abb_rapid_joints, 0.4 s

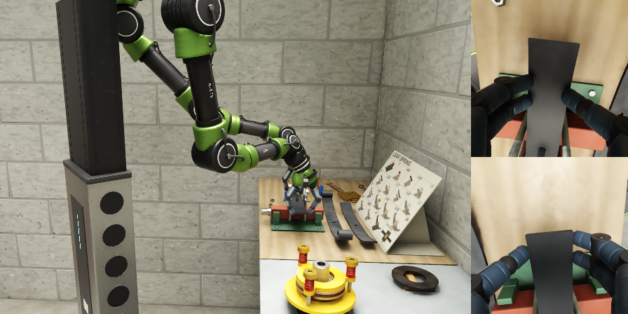R joints -9 5 87 -32 -72 -129, 520 -208 947, -11 -4 -99, -77 64 6, 42, tips 0 -28 145, 12 31 147, -12 30 147. L joints -24 36 41 11 -42 158, 658 -43 951, -3 7 -100, 77 -63 -7, 28, tips 0 21 143, 12 -24 146, -12 -25 146. Torso joints 830. Base. Camera -423 -1077 1435, 58 78 -23, 80 -60 1
T_ROB_R: MoveAbsJ [-9.4,5.1,86.5,-31.8,-71.9,-128.5], vmax, fine, tool0;
T_ROB_R: g_MoveTo 41.7;
T_ROB_R: Set_thumb [0.0,-28.4,144.9];
T_ROB_R: Set_index [11.5,30.5,146.6];
T_ROB_R: Set_middle [-11.5,30.3,146.6];
T_ROB_L: MoveAbsJ [-24.0,36.1,41.2,11.0,-42.1,158.0], vmax, fine, tool0;
T_ROB_L: g_MoveTo 28.2;
T_ROB_L: Set_thumb [0.0,20.8,142.5];
T_ROB_L: Set_index [11.5,-24.4,145.7];
T_ROB_L: Set_middle [-11.5,-24.5,145.8];
Set_torso [830.2];
Set_base [0.0,0.0,0.0];

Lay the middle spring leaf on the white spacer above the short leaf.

T_ROB_R: MoveAbsJ [-9.2,5.1,86.5,-31.5,-72.0,-128.7], vmax, fine, tool0;
T_ROB_R: g_MoveTo 53.5;
T_ROB_R: Set_thumb [0.0,-35.6,144.8];
T_ROB_R: Set_index [11.5,35.4,146.6];
T_ROB_R: Set_middle [-11.5,35.2,146.6];
T_ROB_L: MoveAbsJ [-24.0,36.0,41.3,11.1,-42.1,158.0], vmax, fine, tool0;
T_ROB_L: g_MoveTo 57.2;
T_ROB_L: Set_thumb [0.0,37.6,145.5];
T_ROB_L: Set_index [11.5,-36.2,146.7];
T_ROB_L: Set_middle [-11.5,-36.2,146.3];
